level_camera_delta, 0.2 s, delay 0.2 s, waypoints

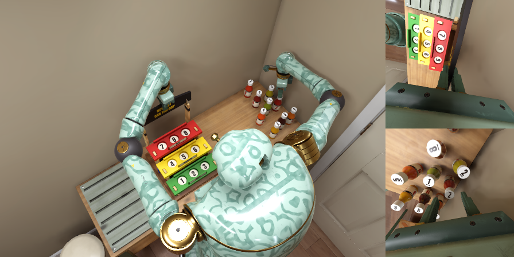R 432 1249 926, 13 99 -5, 26 1 97, 53. L -129 1039 698, 0 100 0, -56 0 83, 9. Base. Camera 2168, -1 87 49, 100 1 0

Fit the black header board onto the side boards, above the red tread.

R500500500 L500512502500501499491 B500500500
